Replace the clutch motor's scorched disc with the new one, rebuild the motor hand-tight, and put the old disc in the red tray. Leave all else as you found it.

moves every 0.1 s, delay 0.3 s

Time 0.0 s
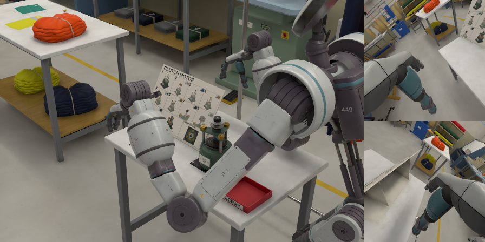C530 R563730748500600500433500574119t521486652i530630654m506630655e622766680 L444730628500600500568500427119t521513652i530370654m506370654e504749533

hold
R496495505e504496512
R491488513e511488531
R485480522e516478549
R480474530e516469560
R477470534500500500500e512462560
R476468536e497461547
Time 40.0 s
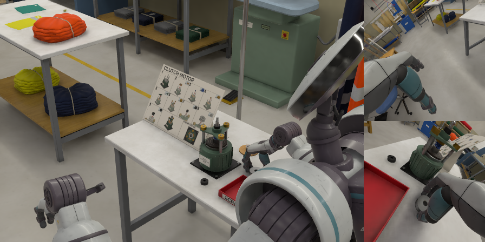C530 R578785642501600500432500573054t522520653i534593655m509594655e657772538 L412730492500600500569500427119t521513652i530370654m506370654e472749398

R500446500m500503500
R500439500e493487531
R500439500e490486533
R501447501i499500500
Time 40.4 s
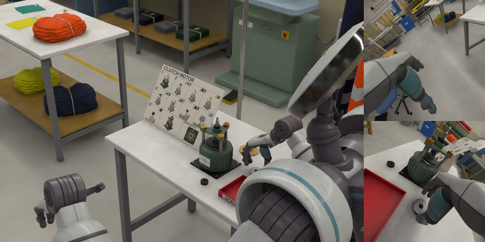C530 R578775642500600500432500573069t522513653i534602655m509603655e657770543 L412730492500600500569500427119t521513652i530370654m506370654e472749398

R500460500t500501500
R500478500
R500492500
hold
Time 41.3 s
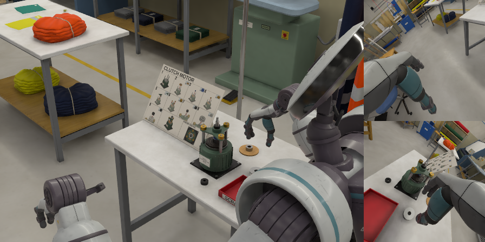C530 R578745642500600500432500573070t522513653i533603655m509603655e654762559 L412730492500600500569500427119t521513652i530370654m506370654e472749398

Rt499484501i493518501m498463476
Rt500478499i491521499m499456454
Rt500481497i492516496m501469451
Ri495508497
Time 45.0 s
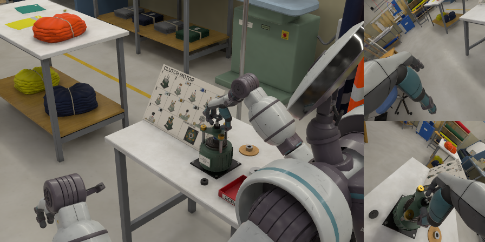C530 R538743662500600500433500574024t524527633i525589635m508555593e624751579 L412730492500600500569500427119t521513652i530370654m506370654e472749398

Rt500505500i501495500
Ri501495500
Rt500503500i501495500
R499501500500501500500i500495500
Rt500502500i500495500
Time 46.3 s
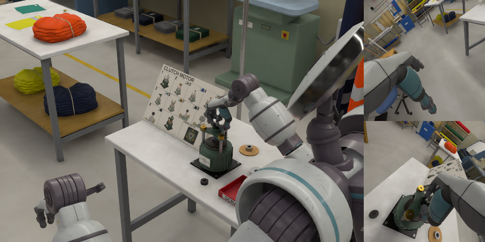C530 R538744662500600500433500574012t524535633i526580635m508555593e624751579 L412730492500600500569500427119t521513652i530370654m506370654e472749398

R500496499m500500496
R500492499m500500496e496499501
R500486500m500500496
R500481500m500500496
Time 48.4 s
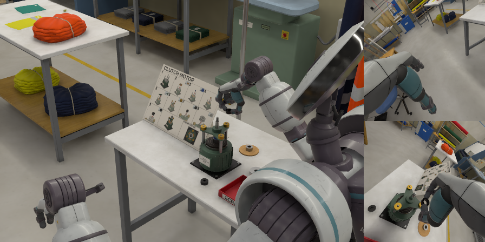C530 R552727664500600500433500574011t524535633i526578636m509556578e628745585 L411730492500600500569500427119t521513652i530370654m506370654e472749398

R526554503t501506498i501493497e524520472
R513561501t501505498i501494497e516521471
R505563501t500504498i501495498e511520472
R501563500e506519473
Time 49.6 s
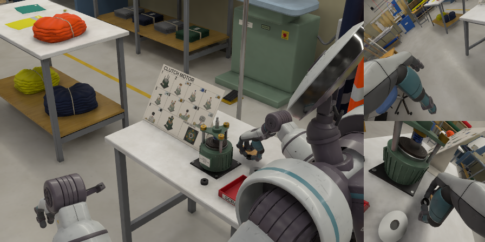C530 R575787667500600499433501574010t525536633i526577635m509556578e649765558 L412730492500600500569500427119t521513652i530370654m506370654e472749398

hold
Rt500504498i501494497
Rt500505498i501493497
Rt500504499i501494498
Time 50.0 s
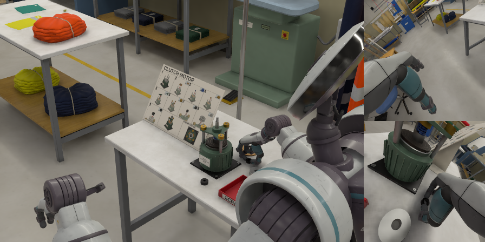C530 R574791667500600500433500574011t525536633i526578635m509556578e649765556 L412730491500600500569500427119t521513652i530370654m506370654e472749398

R500500500500499500500t500501500i500498500
Rt500499500i500501500
R500500500
Rt500499500i500501500
Rt500498500i500501500
R500497500t500496500i500503500
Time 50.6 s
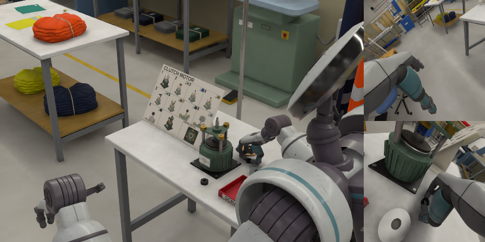C530 R574791667500600500432500573012t525535633i526579636m509556578e649765556 L412730491500600500569500427119t521513652i530370654m506370654e472749398

R500487500t500494500i499507499m500499504
R500474500500502500500t500497500m500500507
R500459500500508500500t499500500i499503500m500500507
R500448500500514500500m500500508e487497510
R500439500500518500500t500501500m500500507e481495514
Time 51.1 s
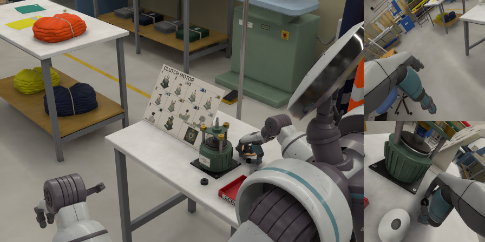C530 R574789667500600500432500573018t525530633i526582635m509555579e650765557 L412730492500600500569500427119t521513652i530370654m506370654e472749398

R500437500500519499500m500499506e479492519
R500435501500519499500
R499435501499519499500
R493435502499521500500
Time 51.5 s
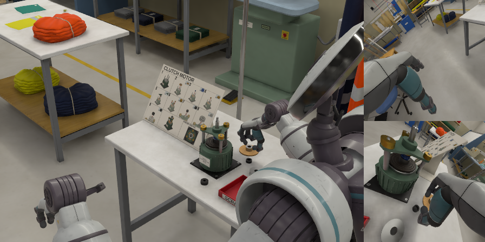C530 R575768667500600500446500584020t524530633i525586635m509555590e645764561 L412730491500600500569499427119t521513652i530370654m506370654e472749398

R483440503500522499500
R464456505500523499500
R450474508500522499500
R446498509500519499500
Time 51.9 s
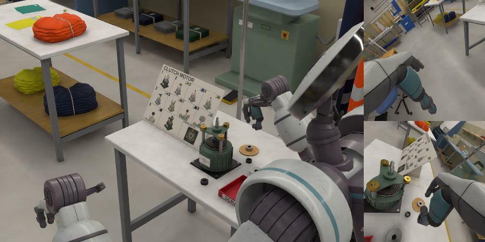C530 R574741667499600500472500596019t524530633i525586635m509554593e635757571 L412730492500600500569500427119t521513652i530370654m506370654e472749398

R453516509500515499500
R471535505500508499500
R489543502501503500500
R500540500
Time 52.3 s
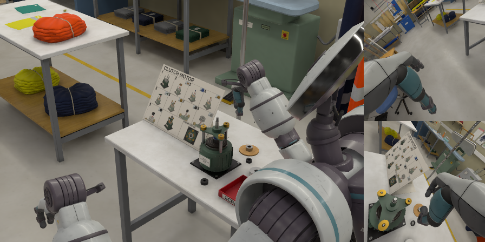C530 R556729670500600499502501600019t524530633i525586635m509554593e614749580 L411730491500600499569499427119t521513652i530370654m506370654e472749398

R501527499
R500513500
hold
R500500500
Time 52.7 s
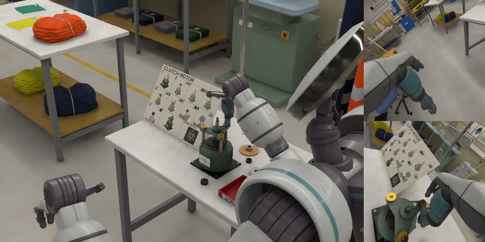C530 R549745671500600499510501599019t524530633i525586635m509554593e611753575 L412730492500600500569499427119t521513652i530370654m506370654e472749398

hold
hold
hold
Rt500503500i501496500
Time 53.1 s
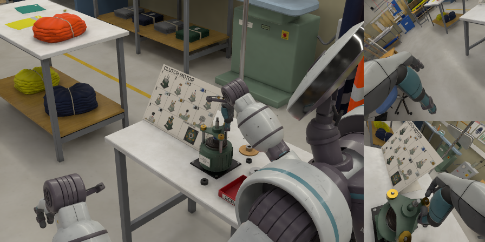C530 R549748671500600500510500600019t524530633i525586635m509554593e612755573 L411730491500600500569500427119t521513652i530370654m506370654e472749398

Rt500505500i501495500
Ri501495500
Ri501495500
Rt500502500i500499500
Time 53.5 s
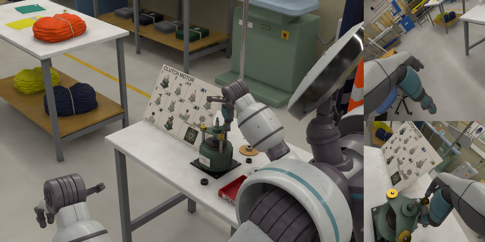C530 R549748671500600500510500600017t524532633i526583635m509554593e612755573 L412730492500600500569500427119t521513652i530370654m506370654e472749398

hold
Rt500502500
Rt500503500
hold
Rt500502499i501495498
Rt501512494i502486493m500500497
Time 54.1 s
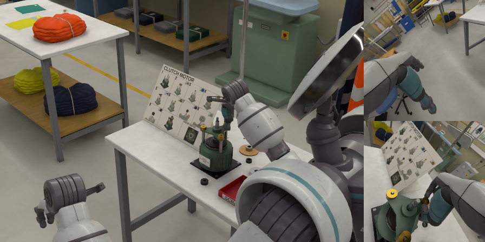C530 R549748671500600500510500600009t524537633i526581636m509554593e612755573 L412730492500600500569500427119t521513652i530370654m506370654e472749398

Rt502521489i504478488m500499496
R500500500500491500500t503523488i505477487
R500499500500477500500t503524488i505477487m500500496
R499499501500466500500m500500496
R499500501499461500500i505476487m500500496
R499500501499461501500m500500496
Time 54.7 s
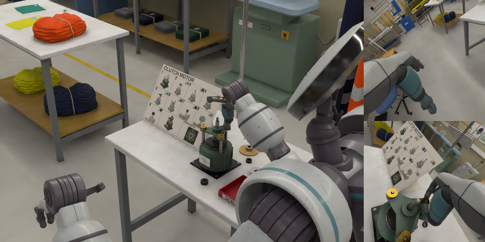C530 R549748671500600500505500600006t524539632i526578634m509553589e613755573 L412730492500600500569500427119t521513652i530370654m506370654e472749398

R499500501499461501500
R499500500499470501500m500500496
R499500500499485501500
Rm500501497
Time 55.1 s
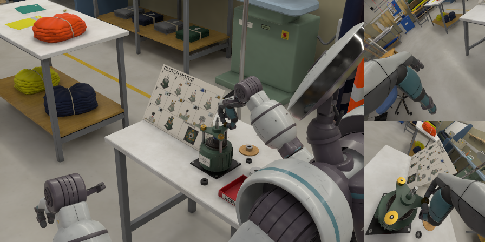C530 R549748672501600500455500589006t524539632i526578635m509554584e624753577 L412730492500600500569500427119t521513652i530370654m506370654e472749398

R499500499500499500500
hold
Rm500501499
R499500500499492499500t503521490i504479489
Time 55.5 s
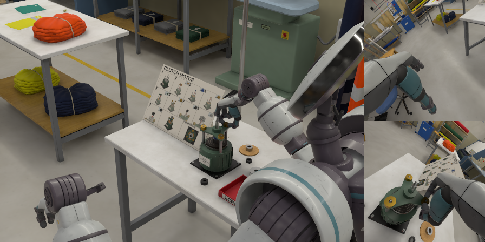C530 R549748672499600500433500574006t524539633i526578635m509554580e629751579 L412730492500600500569500427119t521513652i530370654m506370654e472749398

R498501500499477499500t503519491i504480490
R499501500499466499500t503518492i504482491
R499501500499462500500t503517492
R499501500499462500500t503516493i502483492
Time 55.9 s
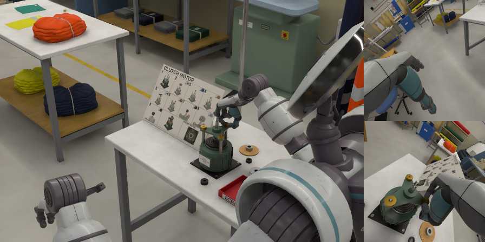C530 R549748672500600500429500571007t524540633i526578635m509555579e630750580 L412730492500600500569500427119t521513652i530370654m506370654e472749398

R499501499499462500500i501484492
R499501500500470500500t504515493
R499500500500485500500i503485493
hold
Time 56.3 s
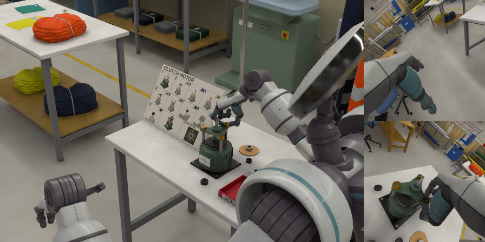C530 R548748672500600500403500526007t523539633i528578635m509555579e632742588 L412730492500600500569500427119t521513652i530370654m506370654e472749398

hold
Rt503515493
R500501499500500499500t501508497i501492497
R500501499500499499500t500501500i500499500
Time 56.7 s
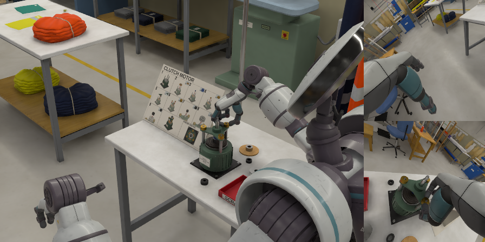C530 R548748673499600501400499499007t524539633i527578635m509555579e631737592 L412730492500600500569499427119t521513652i530370654m506370654e472749398

Rt500499500i500501500
R500501500500501500500
R500500500500512500500t501500500i500501500
R501497499500530500500t501499500i500501500e506519484
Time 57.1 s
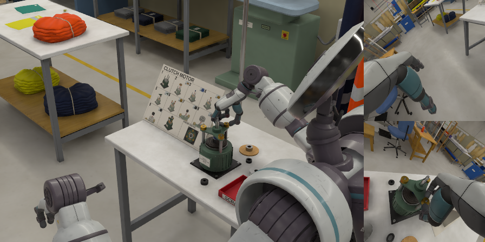C530 R548748672500600500400500498009t523538633i526579635m509555579e631737592 L412730492500600500569500427119t521513652i530370654m506370654e472749398

R501494499500543499500t500495502i499505500m500500501
R501493499501548500500t500491502i499508500m500499507
R501493499501549500500t500489501i498510500m500498509e493522478
R501494499501549500500t500489503i498511504m500498509e484520480
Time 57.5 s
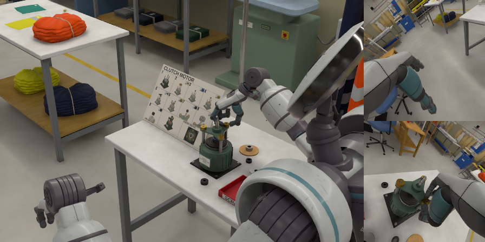C530 R548748672500600499403500525011t524536633i526580635m509555579e632740589 L412730492500600500569499427119t521513652i530370654m506370654e472749398

R500492500502538499500t496489509i497511509m500500507
R500494500502520499500t496490514i497510514m500501505
R500494501t498491514i498506514
Rt502493509
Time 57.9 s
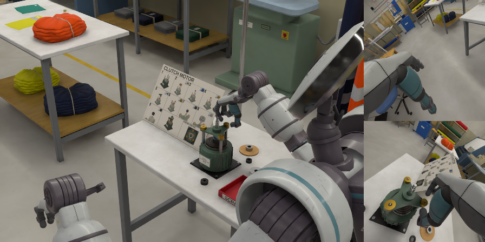C530 R548745672499600499441500581029t524523636i524593638m509553588e629749581 L412730491500600500569500427119t521513652i530370654m506370654e472749398

Rt502496504i500503504m500500501
Rt502499501
R500500499t501499501
hold
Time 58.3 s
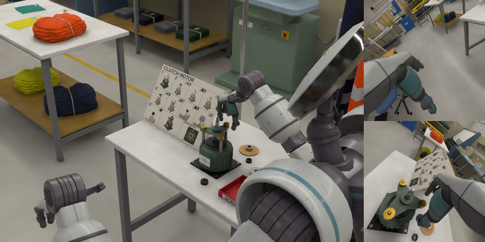C530 R549743672500600500449500586046t522511652i521602654m509554592e627750580 L412730492500600500569500427119t521513652i530370654m506370654e472749398

Rt498499500
Rt498500500
hold
R495500506
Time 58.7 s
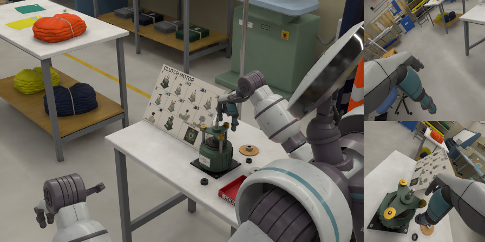C530 R549743672500600500449500586049t522510653i521605654m509554593e627750580 L412730492500600500569500427119t521513652i530370654m506370654e472749398

R488500515
R488500522
R497500524
R501500523500500500500
R497499522t499505500
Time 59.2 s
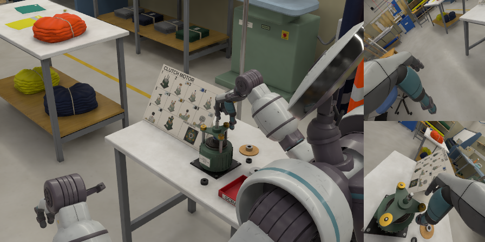C530 R545743676500600500449500586048t521510653i521605654m509554593e625749581 L412730491500600500569500427119t521513652i530370654m506370654e472749398

R489499517t499509500
R481500509t501511500
R478500498t504511500
R481500487t507508500
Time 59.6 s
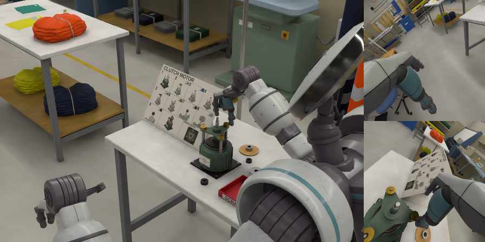C530 R545743685500600499449501586055t519504653i521605654m509554593e621744586 L412730491500600500569500427119t521513652i530370654m506370654e472749398

R491500480t509502501
R503500479t505497501
R513500484t501494500
R519500493t498494500
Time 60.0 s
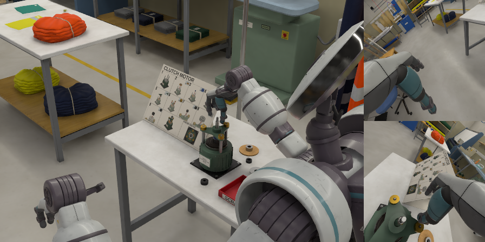C530 R537743683500600500449501586042t521517653i521605654m509554593e616742587 L411730492500600500569499427119t521513652i530370654m506370654e472749398

R520500503t496492500
R517500513t494495500
R510500520t493498500
R499500522t492503500
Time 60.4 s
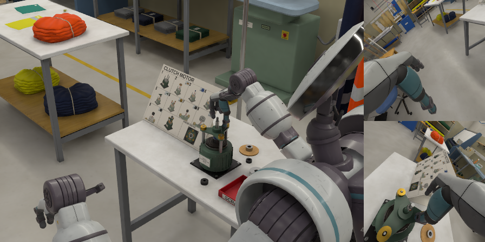C530 R542743678500600500449500586047t528512653i521605654m509554593e620746583 L412730491500600500569500427119t521513652i530370654m506370654e472749397

R488500518t495507500
R480500509t498509500
R479500498t502509500
R482499487t506507501
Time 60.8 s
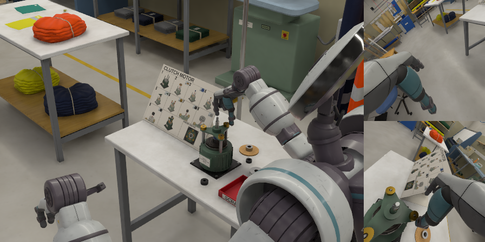C530 R545743685500600500449500586055t518503653i521605654m509554593e622744586 L412730492500600500569500427119t521513652i530370654m506370654e472749398

R490500481t511504501
R500501478t513496502
R511501482t510491501
R520500491t505487501
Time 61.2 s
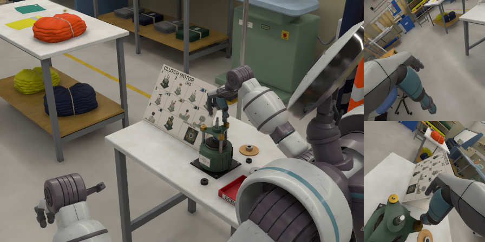C530 R538742684500600500448500586039t513519652i521605654m509554593e617742587 L412730492500600500569499427119t521513652i530370654m506370654e472749398

R522500503t500488500
R518500513t497492500
R508500519t494496499
R497500521t494502500
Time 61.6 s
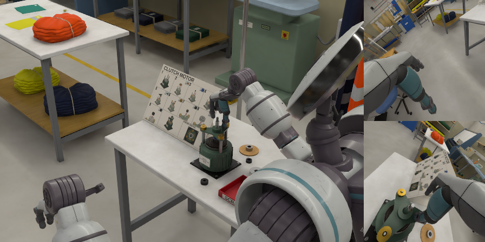C530 R542743678500600500449500586047t529512654i521605654m509554593e620746584 L411730491500600500569500427119t521513652i530370654m506370654e472749397

R488500517t493507500
R481500510t498510500
R478500499t502512500
R481500488t507511501
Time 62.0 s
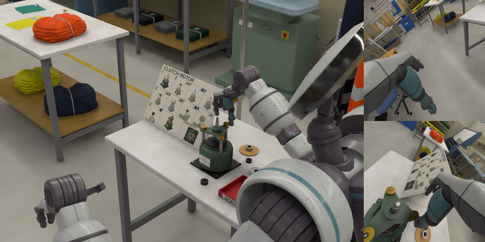C530 R545743684500600500449501586058t520500653i521605654m509554593e622744586 L412730492500600500569500427119t521513652i530370654m506370654e472749398

R489500480t511506501
R499501477t515498502
R511501482t511492501
R520501491t505489501
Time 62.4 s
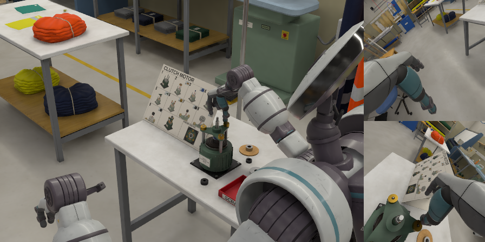C530 R538742684500600500448500586040t513519652i521605654m509554593e617742587 L412730492500600500569499427119t521513652i530370654m506370654e472749398

R524500493t500491500
R524500484t497493500
R518501481t495497500
R508500488t495500500
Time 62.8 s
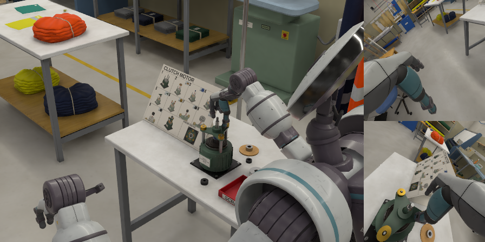C530 R542743677500600500449500586045t530513653i521605654m509554593e621746584 L411730491500600500569500427119t521513652i530370654m506370654e472749397

Rt496502500
hold
hold
hold
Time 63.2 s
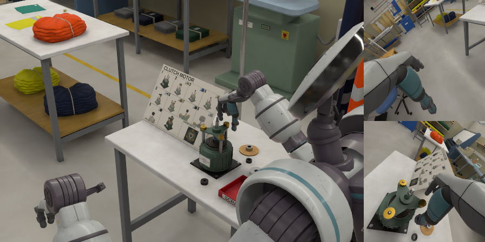C530 R549742672500600501449499586050t523509653i521605654m509554593e627750580 L412730491500600500569500427119t521513652i530370654m506370654e472749398

R493500510
R486500519
R490500524
R500500524
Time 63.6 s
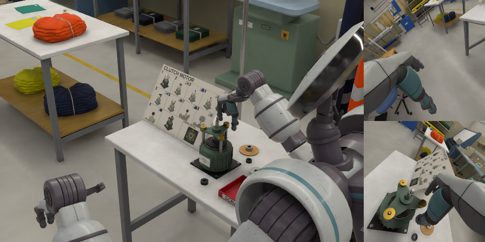C530 R548743672500600500449500586048t522510653i521605654m509554593e627750580 L412730492500600500569500427119t521513652i530370654m506370654e472749398

R500499523
R493499520t500506500
R484500513t501508500
R478501503t503509500
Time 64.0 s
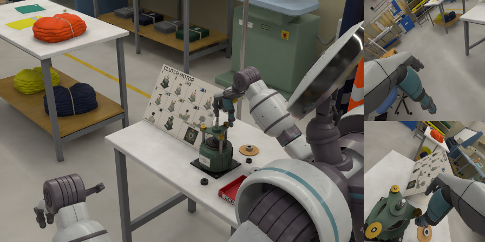C530 R546743682501600499449501586054t521505653i521605654m509554593e623745585 L411730492500600500569499427119t521513652i530370654m506370654e472749398

R480500492t505507501
R485500482t509504501
R496501478t510498501
R507500480t507495501
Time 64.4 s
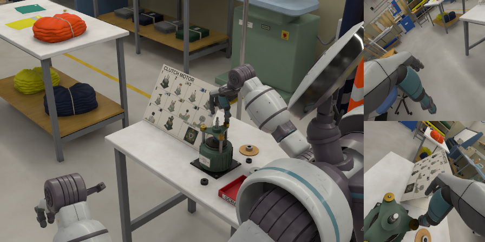C530 R540742686501600499449501586045t514514652i521605654m509554593e618741588 L412730492500600500569500427119t521513652i530370654m506370654e472749398

R517500488t502494500
R520500498t499494500
R519501509t496495500
R513500517t494496500
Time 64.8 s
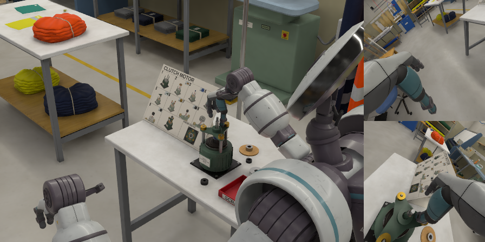C530 R539742678500600500449500586043t527515654i521605654m509554593e618745585 L411730491500600500569499427119t521513652i530370654m506370654e472749397

R503500521t493501500
R493500520t492507500
R484500513t495511500
R479500504t500512500
